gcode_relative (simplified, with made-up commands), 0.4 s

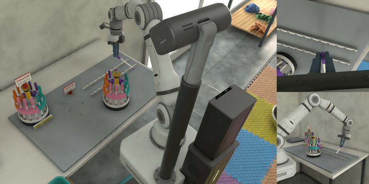R 612 -123 117, -18 13 -98, 44 -88 -20, 9. Base. Camera -361 610 1033, 51 -49 -70, -64 -76 6

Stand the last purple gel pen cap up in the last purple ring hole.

G91 G1 X-37.5 Y21.3 Z41.1 A9.6 B-10.6 C7.5 S6.4
